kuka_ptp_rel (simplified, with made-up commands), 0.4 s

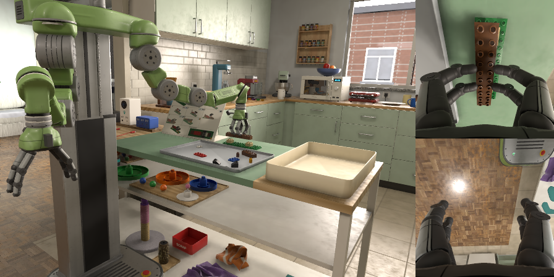R joints 36 -39 90 66 108 162 -18, 353 -393 114, 0 0 -100, 0 100 0, 126, tips 18 -74 147, 18 74 147, -18 74 147, -18 -74 147. L joints 72 34 32 36 135 128 -26, 256 736 61, 0 -1 -100, -3 100 -1, 26, tips 18 21 130, 18 -20 130, -18 -21 130, -18 21 130. Torso joints 678. Base. Camera 1162 -743 407, -59 78 -21, 79 61 3

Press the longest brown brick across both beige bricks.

L: PTP_REL {A1 0.15, A2 1.93, A3 -3.45, A4 -0.44, A5 2.41, A6 -3.98, A7 1.80}
L: GRIP(11.1)
